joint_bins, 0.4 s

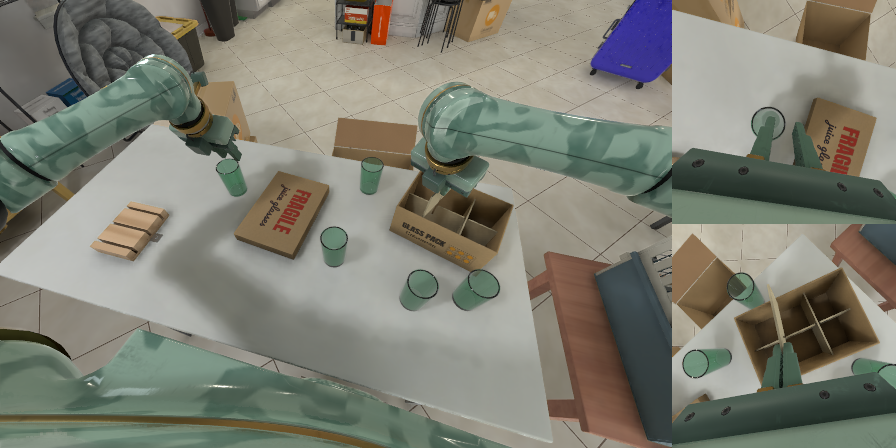R joints 93 21 -92 98 100 -116 -34, 539 -95 950, 36 -22 -91, -50 -87 1, 1. L joints 55 63 -45 104 89 -95 -119, 540 379 931, 38 0 -92, 0 -100 0, 26. Torso joints 308. Base. Head 15 56. Camera 147 19 1332, 55 15 -83, 26 -97 0

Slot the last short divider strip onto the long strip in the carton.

113 140 135 138 103 146 85 1 128 128 128 128 128 128 128 60 128 128 128 128 128 128
